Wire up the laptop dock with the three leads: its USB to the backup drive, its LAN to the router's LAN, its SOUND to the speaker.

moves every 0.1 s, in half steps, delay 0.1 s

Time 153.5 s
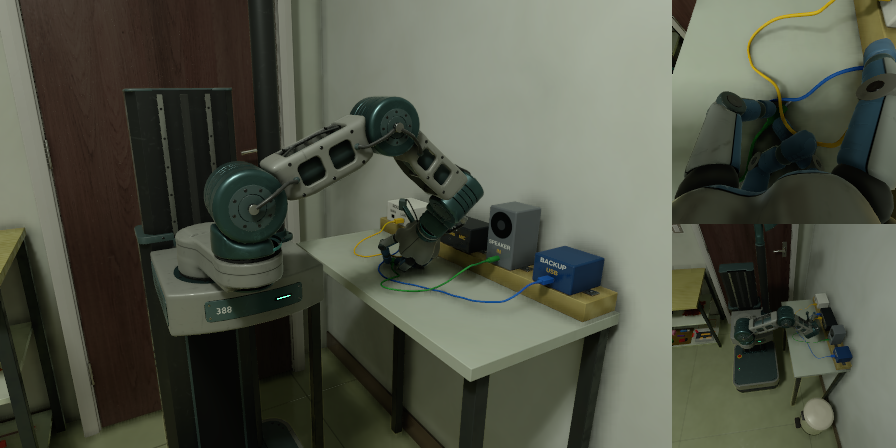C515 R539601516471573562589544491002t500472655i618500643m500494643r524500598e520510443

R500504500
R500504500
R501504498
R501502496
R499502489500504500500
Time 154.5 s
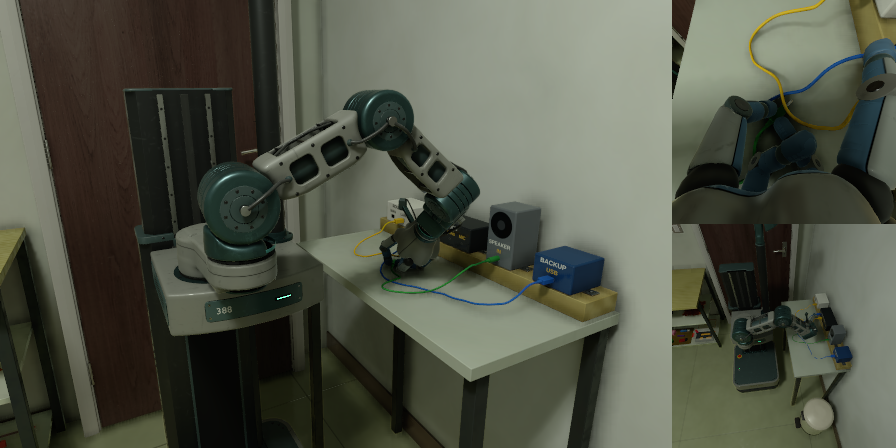C515 R539600510477573564588544482002t500474659i618500643m500495647r524500598e514506438

R504498457500530500500
R505496460500534500500
R509488465500536500500
R511478472500536500500
R511472480500532500500
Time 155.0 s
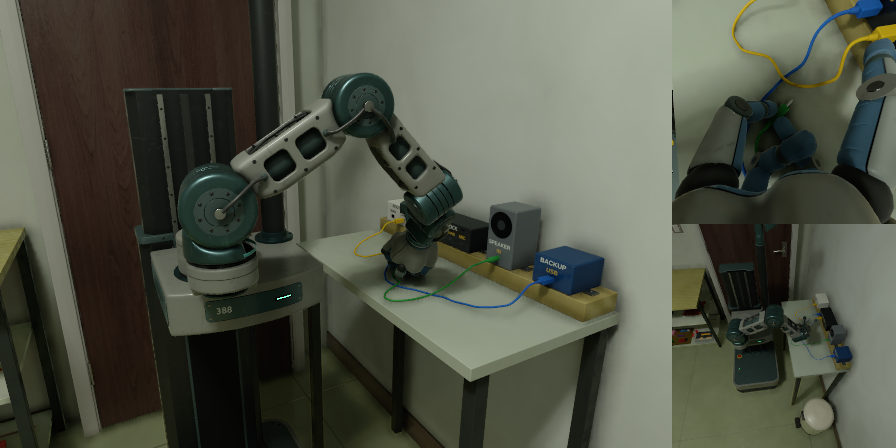C515 R541598500497573569579544457002t500475659i618500643m500495647r524500598e504499430

R512468489501530498500e456470492
R512468496499524497500e461476498
R509474499500518500500
R504484499500510500500
hold
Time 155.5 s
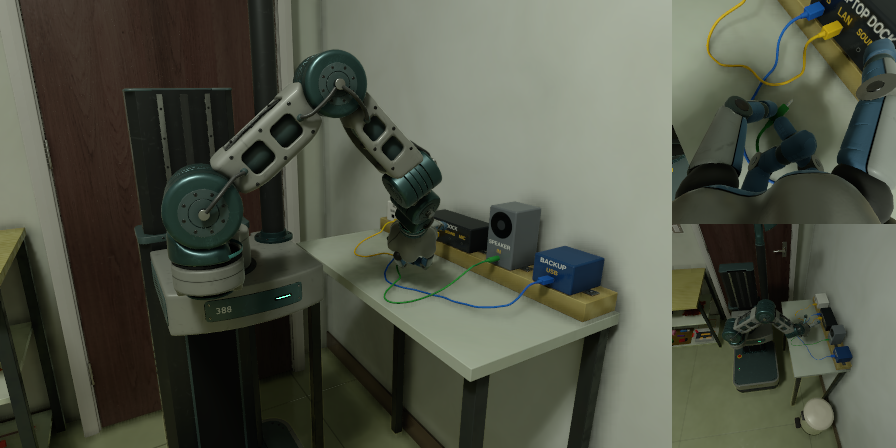C515 R544591498513573568567544440002t500475659i618500643m500495647r524500598e496493429

hold
hold
R505498504500502500500
R511492510499504502500
R521480520499508502500
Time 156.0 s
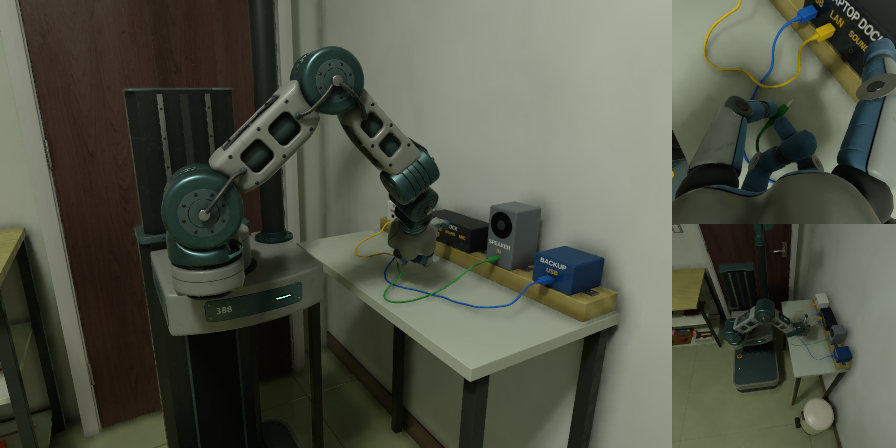C515 R545590499514573567566544439002t500475659i618500643m500495647r524500598e496492430

R531470527497514501500
R541470537497518501500
R548476545497522501500
R553496543497522501500
R548510539499518502500
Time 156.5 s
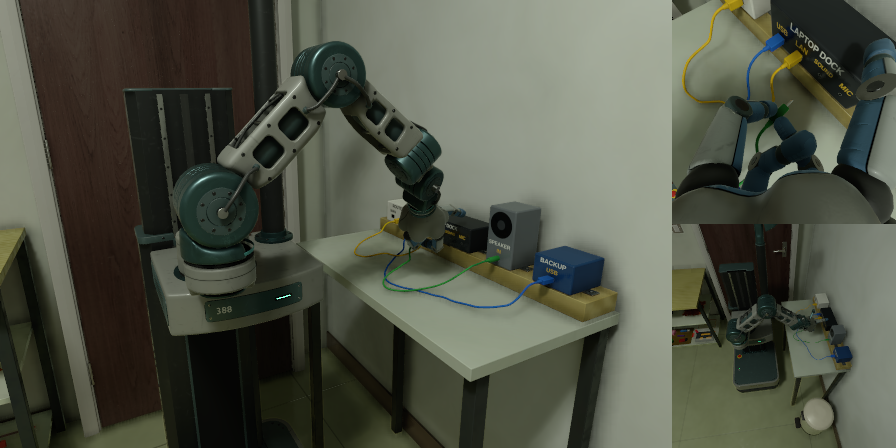C515 R556585508523575563554544428002t500475659i618500643m500495647r524500598e498490436

R535514527499510502500
R522508516500504500500
R511502506
hold
hold
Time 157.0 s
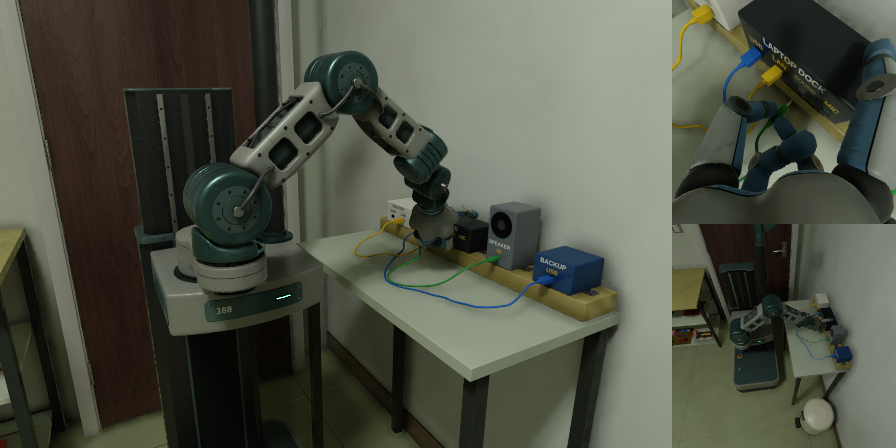C515 R562587512525575561550544426002t500475659i618500643m500495647r524500598e502493440

hold
R502500501
R508500503501502498500
R513502506
R514502509501500496500
R514500509
R515498507
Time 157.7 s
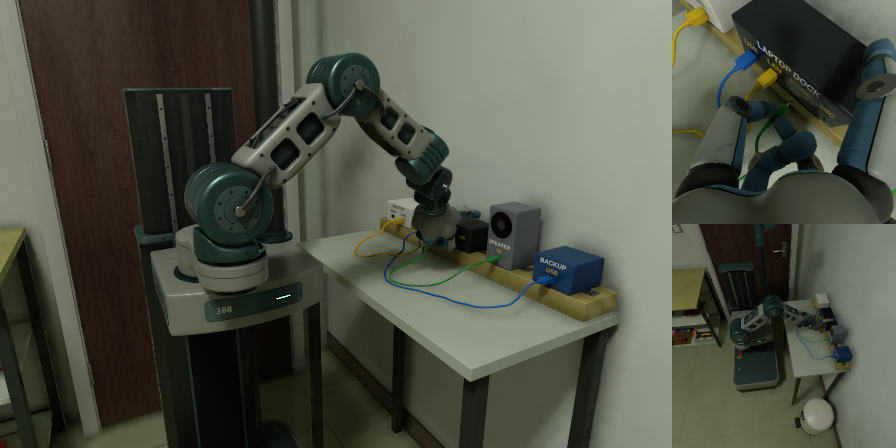C515 R564587513527574562551544426002t500475659i618500643m500495647r524500598e503494441

R513498506
R511500506
R511500506
R511500506
R511500504500502500500
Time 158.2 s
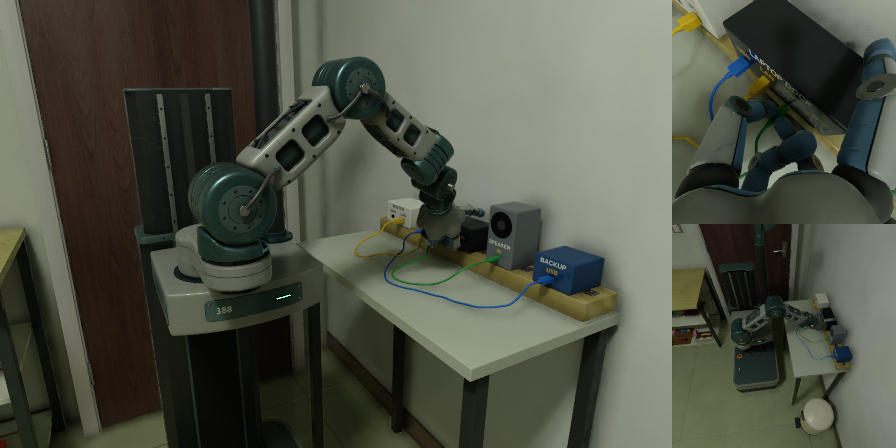C515 R568587515527574562551543426001t500475659i618500643m500495647r524500598e505495442

R509498503
hold
hold
hold
hold
R504500499
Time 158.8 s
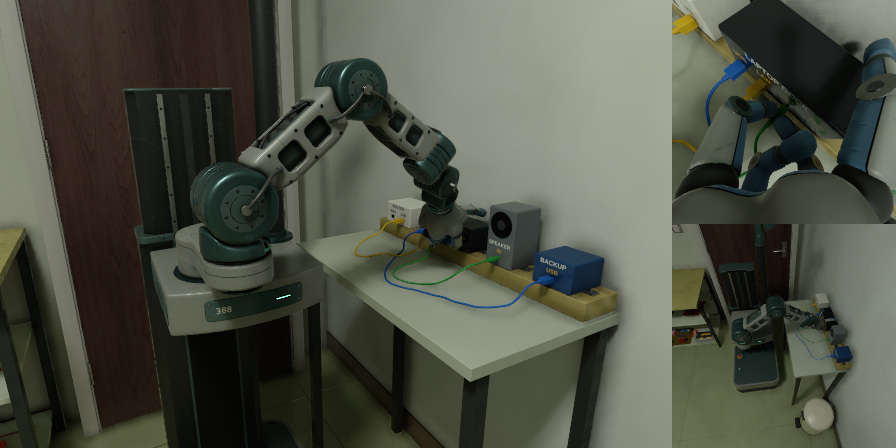C515 R569587516527574562551543426001t500475659i618500643m500495647r524500598e506495442

hold
R506500502
R509500503
R511498504
R515498505
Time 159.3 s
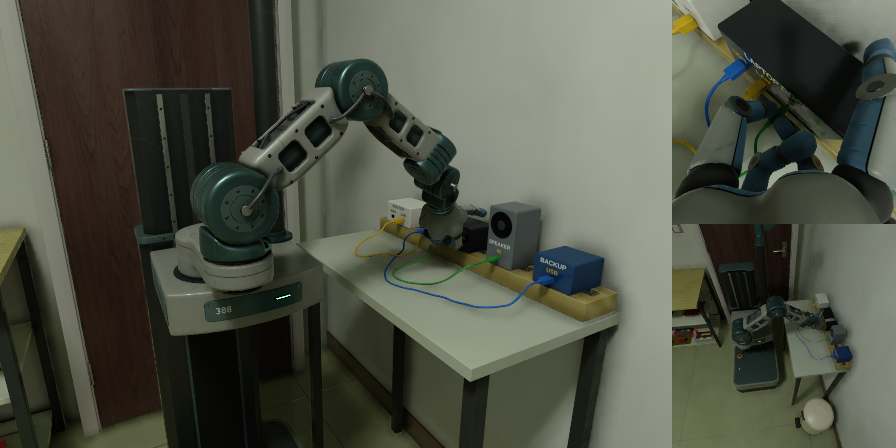C515 R569587516527574562551544426001t500475659i618500643m500495647r524500598e506496443

R515500505
R515500505
hold
hold
R511500504
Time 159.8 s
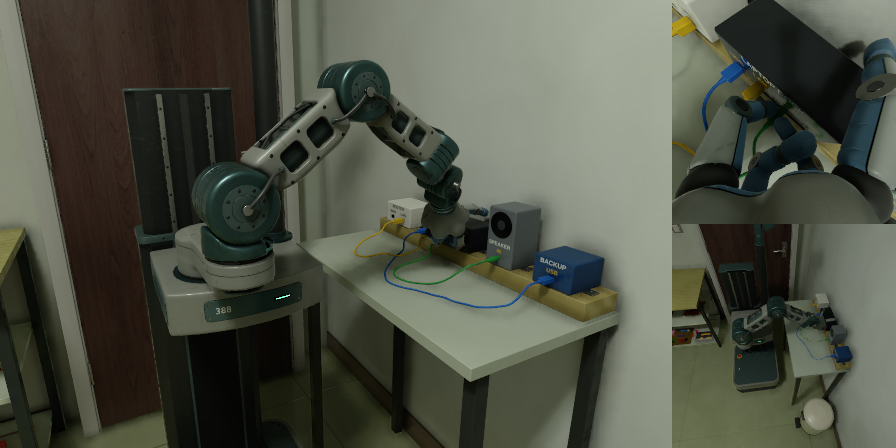C515 R570587516526574562551544426001t500474659i618500643m500495647r524500598e507496443

R513502504
R515502507
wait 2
R511502504
R508502503
R502500501
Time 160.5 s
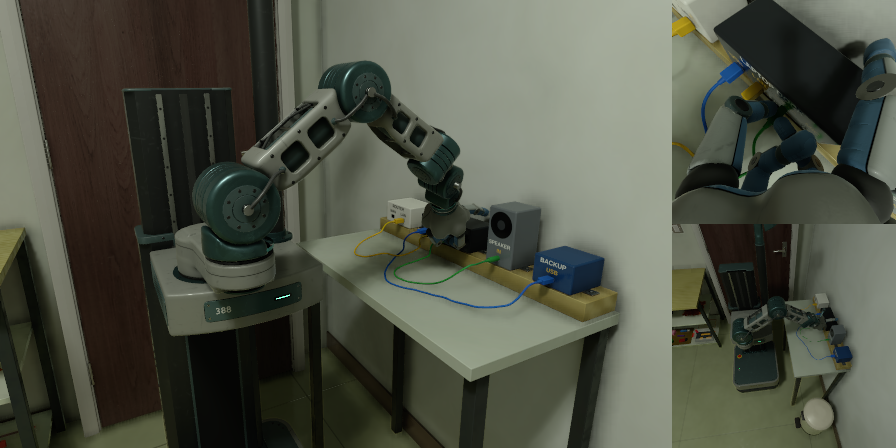C515 R570587516526574562551544426001t500474659i618500643m500495647r524500598e507496443

R499502497
R495502496
R493502496
hold
hold
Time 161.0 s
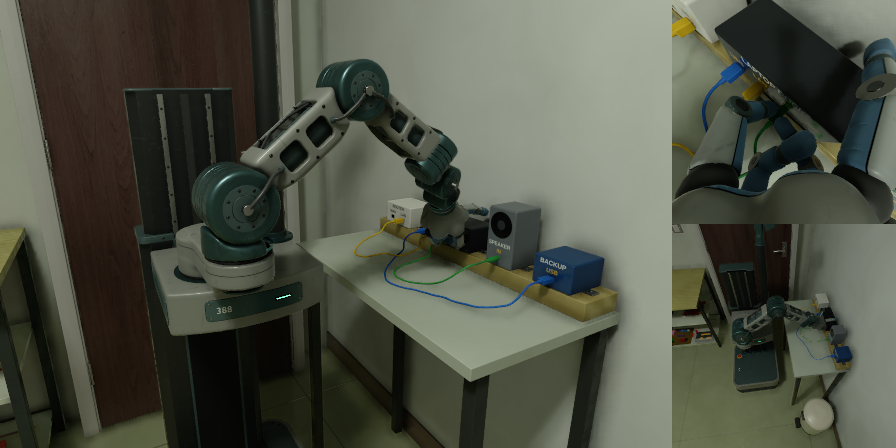C515 R570587516528574562551543426002t500475659i618500643m500495647r524500598e506496443

Rt500486499m500499496
Rt500488497
Rt500490495m500501497
Rt500487499m500501499
Rt500494501m500500501
Rt500498502
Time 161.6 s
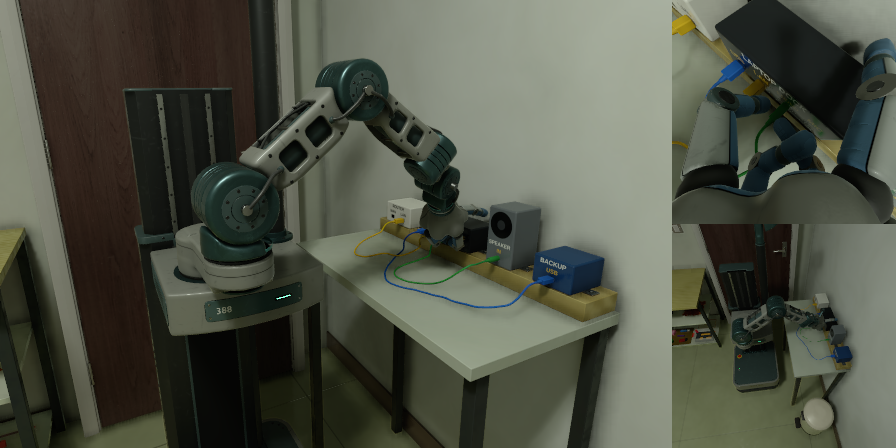C515 R569587516527574562550543425017t500458656i618500643m500495643r524500598e506496443

Rt500503501
Rt500503501m500500501
Rt500502500
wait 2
R495492496
R490482491498500499500
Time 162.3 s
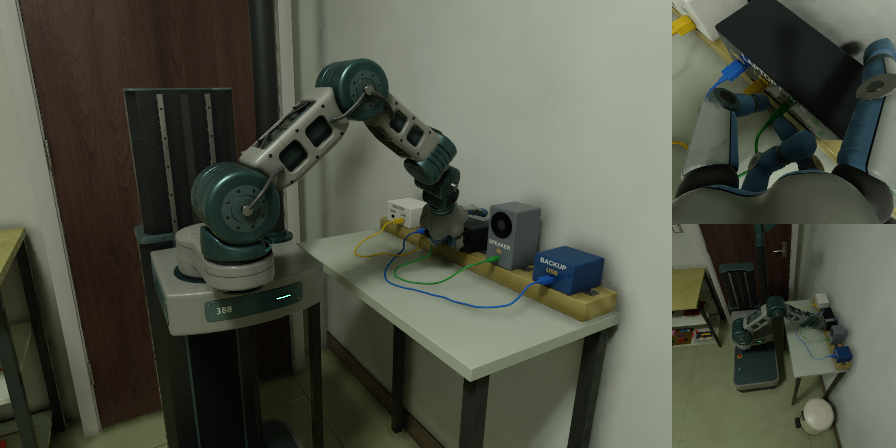C515 R569587516527574562550543425015t500461657i618500643m500495645r524500598e506495442

R489470482494500500500
R490464473485500499500
R499466466475502498500
R506472464470502496500
R514480465466502495500
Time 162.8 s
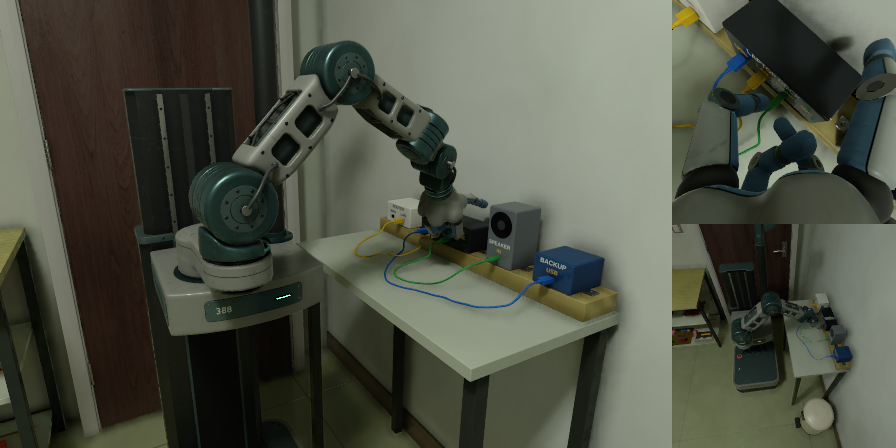C515 R568579508529582549550531419015t500461657i618500643m500495645r524500598e499488441

R518484464462502494500
R518486466463500492500e487494519
R518486466463500490500
R518490464463500490500
R517492468464500488500
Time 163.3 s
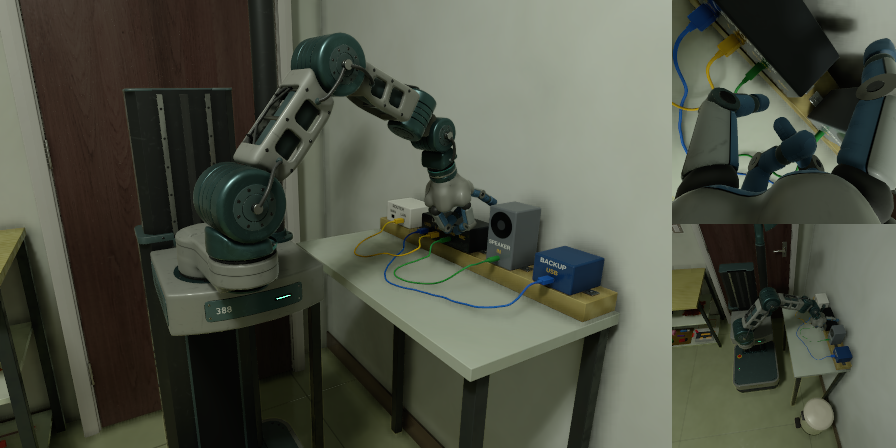C515 R573575498536591521551500414015t500461657i618500643m500495645r524500598e497486445

R516494472465500486500
R514492471463500486500
R513496475463498484500
R511500478465496484500
R509504480466496482500
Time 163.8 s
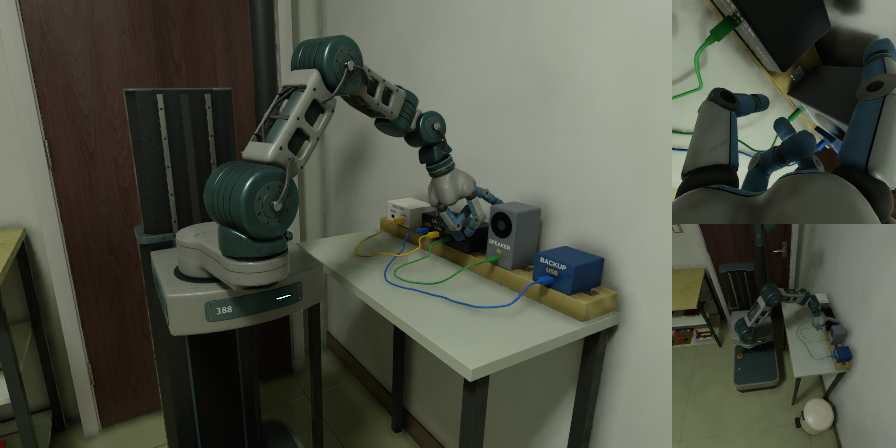C515 R577574490547588494551468420015t500461657i618500643m500495645r524500598e496486454

R506506481466496480500
R504510487466494480500
R504514489466492480500
R501520492469492479500
R503522492470492477500
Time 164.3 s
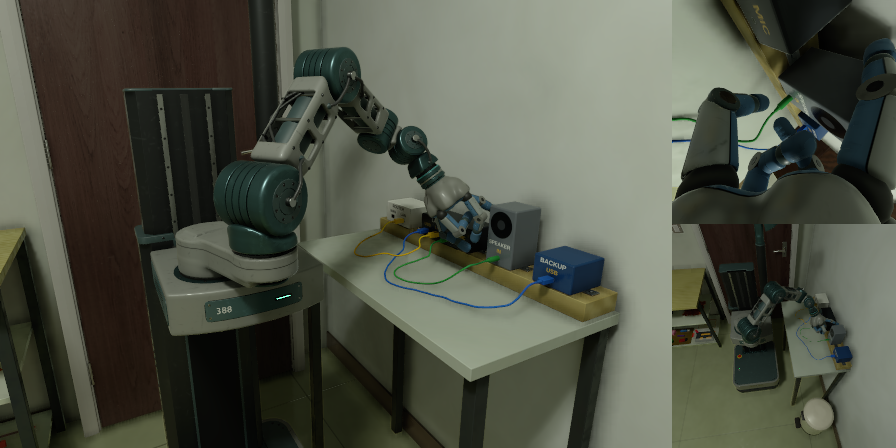C515 R578576486560576475547441435015t500461657i618500643m500495645r524500598e496489463

R505526491472490478500
R509528490475490479500
R516526484480494483500
R521522482487496487500
R520516484494498494500
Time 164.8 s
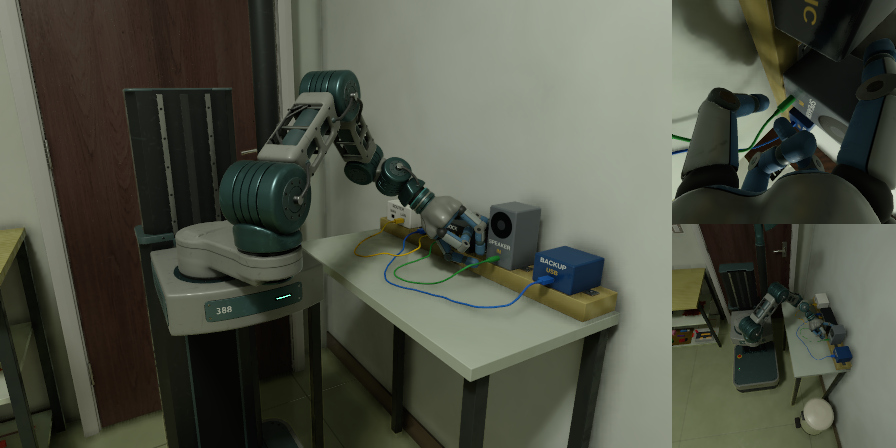C515 R581582482574558465539421453015t500461657i618500643m500495645r524500598e497498474

R515510486
hold
hold
hold
Rt500511500
Rt500510504
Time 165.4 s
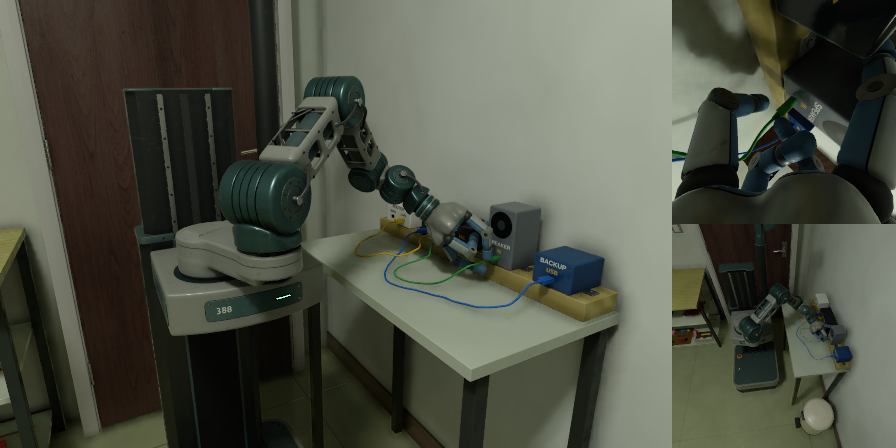C515 R584584480575556465538420454013t500463657i618500643m500495645r524500598e500501475

Rt500511503
Rt500512502m500499499
Rt500517498
Rt500518496
Rt500520494
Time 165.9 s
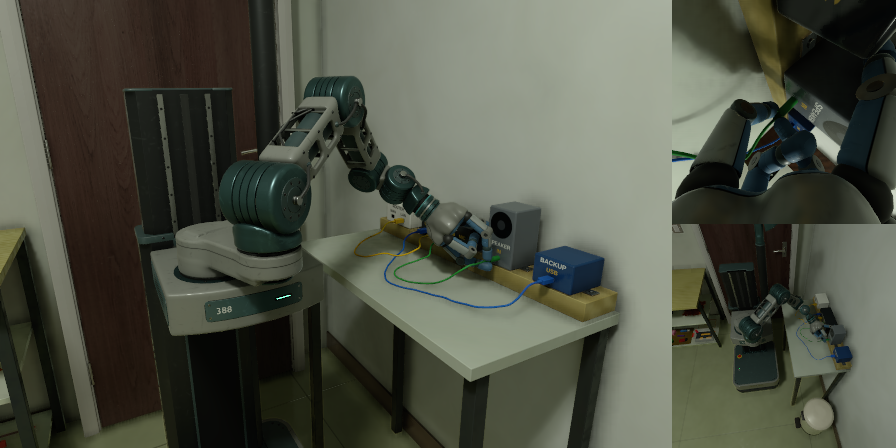C515 R584584480575556465538420454000t500480661i618500643m500496646r524500598e499501475

Rt500522492m500496497
Rt500525489m500493496
Rt500529484m500490494
Rt500530481m500489493
Rt500530481
hold
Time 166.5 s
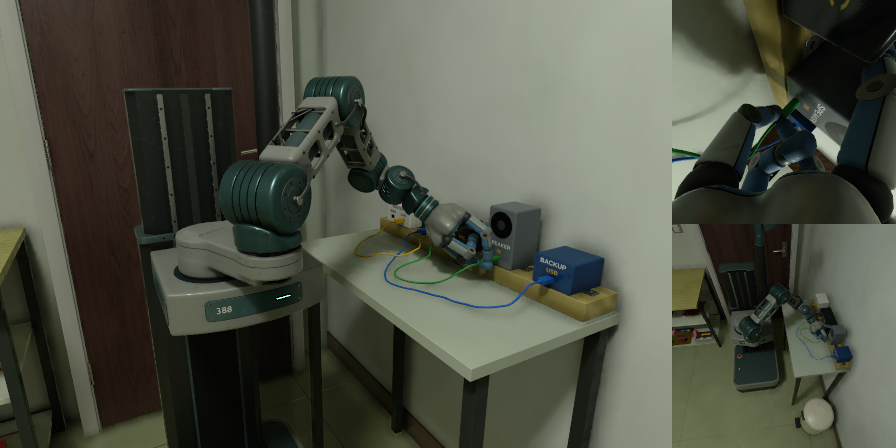C515 R583585480575556465539420454000t500484661i618500643m500498647r524500598e499501475

R506494500
R510494501
R514494503t500511493m500493496
R517494506t500515490m500490494
R518494508t500520487m500489493
R518496510t500528483m500489493
